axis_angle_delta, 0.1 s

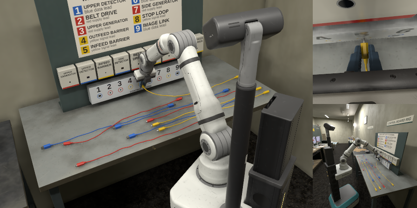R 671 -303 74, 41 -20 -89, -46 -89 -1, 13. Base. Camera -336 871 936, 52 -66 -54, -81 -59 -6

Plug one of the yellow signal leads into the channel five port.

position: 0.7 -0.4 0.1; rotation: -0.47 -0.88 -0.07 0.3; gripper: 0.0
base: 0.0 0.0 0.0
